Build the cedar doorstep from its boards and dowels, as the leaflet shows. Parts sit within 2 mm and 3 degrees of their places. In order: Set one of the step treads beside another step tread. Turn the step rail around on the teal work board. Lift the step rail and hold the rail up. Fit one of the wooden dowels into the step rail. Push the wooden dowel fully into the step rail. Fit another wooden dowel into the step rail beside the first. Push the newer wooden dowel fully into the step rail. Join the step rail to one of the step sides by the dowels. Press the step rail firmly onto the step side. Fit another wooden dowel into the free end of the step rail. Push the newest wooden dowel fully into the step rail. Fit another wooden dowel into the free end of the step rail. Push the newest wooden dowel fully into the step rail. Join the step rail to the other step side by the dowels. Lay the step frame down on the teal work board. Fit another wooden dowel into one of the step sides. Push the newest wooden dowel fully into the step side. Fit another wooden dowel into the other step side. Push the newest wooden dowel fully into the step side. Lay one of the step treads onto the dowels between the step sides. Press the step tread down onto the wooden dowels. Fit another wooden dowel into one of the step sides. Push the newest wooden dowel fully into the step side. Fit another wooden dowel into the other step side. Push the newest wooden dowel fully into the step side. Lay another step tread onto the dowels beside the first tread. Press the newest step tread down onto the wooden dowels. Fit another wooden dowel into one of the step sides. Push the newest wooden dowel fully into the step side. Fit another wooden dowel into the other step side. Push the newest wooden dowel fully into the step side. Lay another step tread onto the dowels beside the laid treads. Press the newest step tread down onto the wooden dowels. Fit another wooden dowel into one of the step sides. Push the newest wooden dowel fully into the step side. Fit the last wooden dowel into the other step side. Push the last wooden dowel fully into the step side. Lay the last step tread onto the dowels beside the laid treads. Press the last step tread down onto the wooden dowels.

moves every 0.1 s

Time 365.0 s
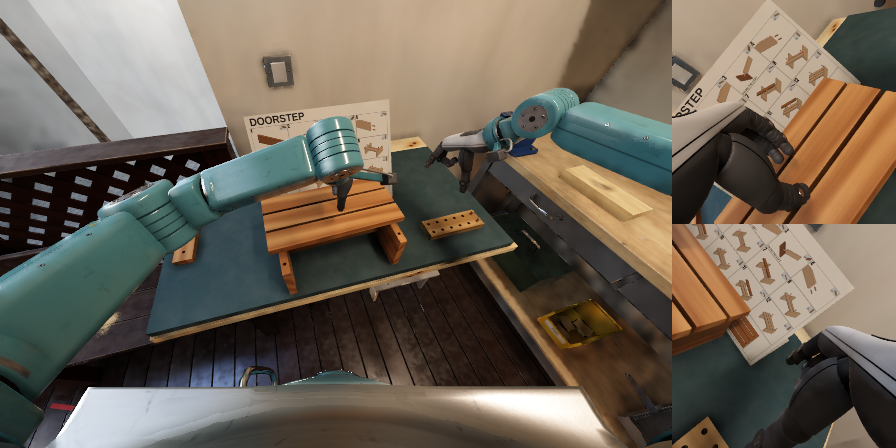C552 R570593364500600500447500585071t515488623i515603625m506544574e619542282 L503593343500600500504500400037t516479624i521428625m504427625e436563303 E500552

B509484501
hold
hold
hold
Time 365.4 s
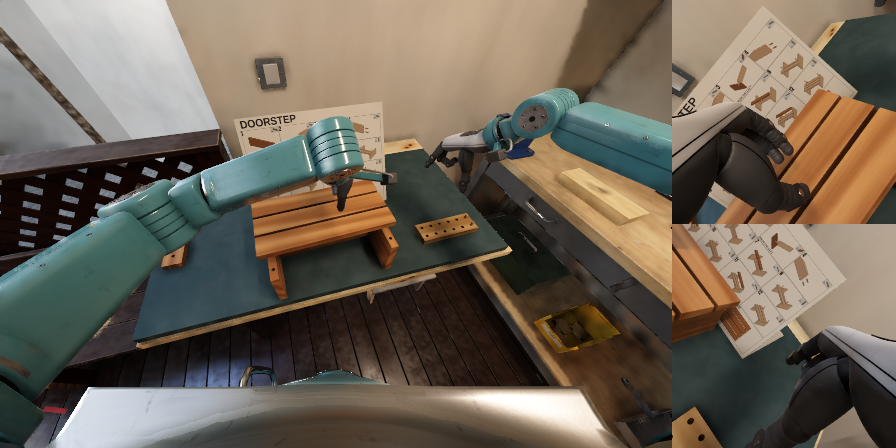C552 R570593364500600500447500585071t515488623i515603625m506544574e618542281 L503593343500600500504500400037t516479624i521428625m504427625e435563303 E500552

R501501500
hold
hold
hold
